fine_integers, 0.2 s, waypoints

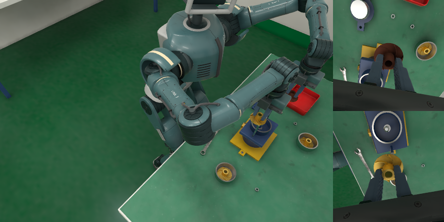R 394 -77 239, 0 0 -100, 100 1 0, 21. L 432 137 210, -1 -1 -100, 100 1 -1, 21. Base. Camera 488 -670 912, -41 45 -79, 74 68 0
39431,-7676,23924,-22142,-22263,59,2110,43184,13663,21022,22062,22318,-185,2112,0,0,0

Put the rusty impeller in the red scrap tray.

40542,-870,21936,-22189,-22305,-10,0,45667,28755,13148,22046,22384,-1,33,4,22,7
